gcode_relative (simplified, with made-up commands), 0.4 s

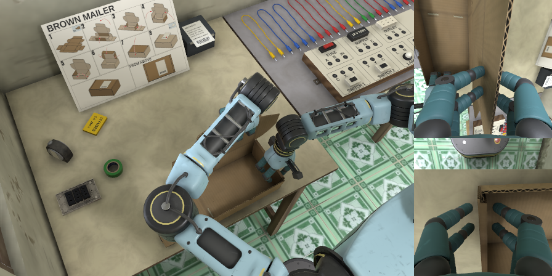R 404 -38 46, 0 5 -100, 6 100 5, 29, tips 18 -23 131, 19 22 131, -19 23 131, -19 -22 131. L 504 60 242, 28 0 -96, 96 0 28, 0, tips 18 10 128, 19 -3 127, -19 -5 127, -19 8 128. Base. Camera 94 435 1098, 42 -30 -86, -53 -85 3

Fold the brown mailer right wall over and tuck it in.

T1 G91 G1 X7.4 Y-20.6 Z39.4 A-2.8 B0.5 C-0.1 S30.0
